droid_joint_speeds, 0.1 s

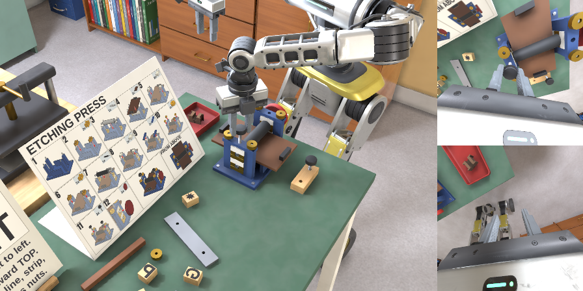R joints 132 66 -116 133 -69 89 -117, 304 -235 1042, 0 0 -100, 0 -100 0, 48. L joints 114 24 -116 86 -66 77 122, 490 112 1000, 0 0 -100, -93 37 0, 28. Torso joints 407. Base. Camera 1111 743 1761, -48 -55 -68, -75 66 0

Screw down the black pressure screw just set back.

[0.00, 0.00, 0.00, 0.00, 0.00, 0.00, 0.00, 0.56, -0.18, 0.08, 0.27, 0.02, -0.21, 0.16, -2.23, 1.00, 0.000, 0.000, 0.000, 0.00]
